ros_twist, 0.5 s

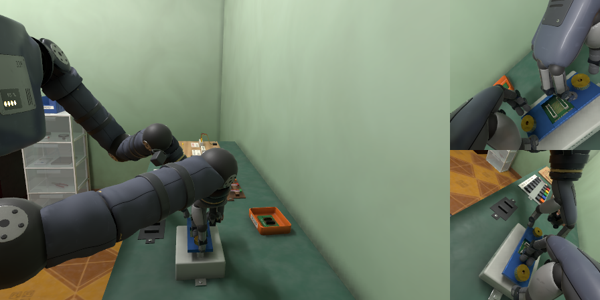R 510 -49 89, 0 -1 -100, -13 99 -1, 42, tips 15 18 125, 24 75 126, 6 75 125, -10 40 64, -21 39 59. L 500 72 91, 0 -1 -100, -100 1 0, 41, tips 15 -19 124, 24 -75 125, 6 -75 125, -10 -40 64, -21 -39 59. Base. Camera 519 -660 446, 6 97 -24, 100 -5 4

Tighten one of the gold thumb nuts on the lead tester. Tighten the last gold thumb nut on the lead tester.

right_twist: {linear: {x: 0.001, y: 0.001, z: 0.000}, angular: {x: 0.01, y: 0.00, z: 1.09}}
right_gripper: {position: 0.042}
right_thumb: {thumb_x: 0.000, thumb_y: 0.000, thumb_z: 0.000}
right_index: {index_x: 0.000, index_y: 0.000, index_z: 0.000}
right_middle: {middle_x: 0.000, middle_y: 0.000, middle_z: 0.000}
right_ring: {ring_x: 0.000, ring_y: 0.000, ring_z: 0.003}
right_little: {little_x: 0.000, little_y: 0.000, little_z: 0.000}
left_twist: {linear: {x: 0.000, y: -0.002, z: 0.000}, angular: {x: -0.01, y: 0.00, z: 1.10}}
left_gripper: {position: 0.041}
left_thumb: {thumb_x: 0.000, thumb_y: 0.000, thumb_z: 0.000}
left_index: {index_x: 0.000, index_y: 0.000, index_z: 0.000}
left_middle: {middle_x: 0.000, middle_y: 0.000, middle_z: 0.000}
left_ring: {ring_x: 0.000, ring_y: 0.000, ring_z: 0.003}
left_little: {little_x: 0.000, little_y: 0.000, little_z: 0.000}
cmd_vel: {linear: {x: 0.000, y: 0.000}, angular: {z: 0.000}}
